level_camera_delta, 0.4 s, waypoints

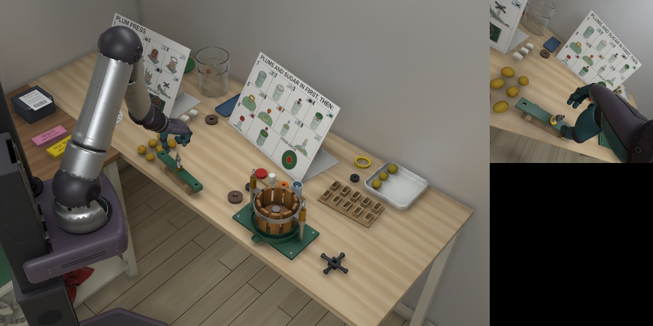R -215 1233 1399, 0 100 0, 76 0 65, 44, tips 15 17 124, 24 76 125, 6 76 125, -10 40 66, -22 40 59. Base. Camera 1391, 1 68 73, 100 -1 0

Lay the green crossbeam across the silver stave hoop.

R504607501500500500499t500499500i500500500m500500500r500500499l500500499 B500500500
